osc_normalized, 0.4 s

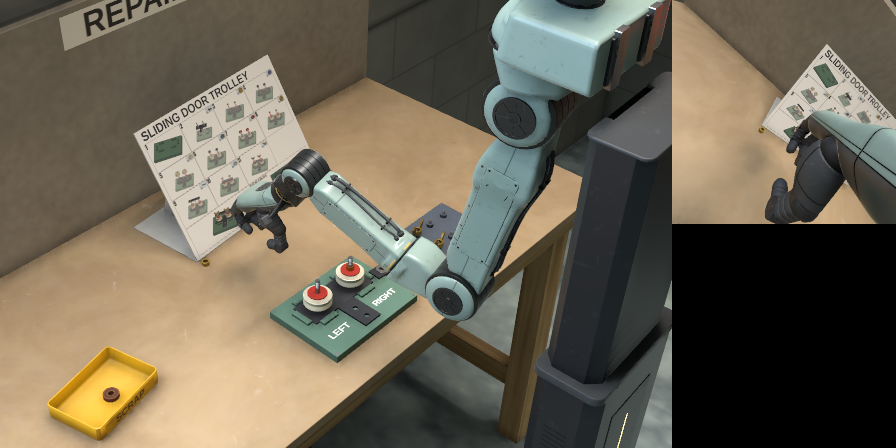R 600 66 104, 2 -8 -100, 100 -3 2, 29, tips 22 23 128, 22 90 130, 8 52 90, -13 48 80. Base. Camera -549 1164 1390, 51 -60 -62, -75 -66 1

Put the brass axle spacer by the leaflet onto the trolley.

[0.072, 0.028, -0.034, 0.017, -0.018, -0.220, 0.62, 0.007, 0.028, 0.000, 0.007, -0.032, 0.000, 0.000, 0.000, 0.000, 0.000, 0.000, 0.000, 0.000, 0.000, 0.000]
